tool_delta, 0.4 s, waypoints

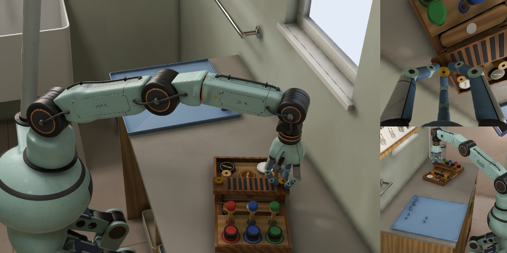R 259 1084 1152, -1 100 -1, -57 0 82, 20, tips 0 -17 146, 16 9 147, -15 10 146. Base. Camera 1189, 0 61 79, 100 0 0

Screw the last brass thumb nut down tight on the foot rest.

R500500500500500591485t500515493i480490489m517488490 B499500500
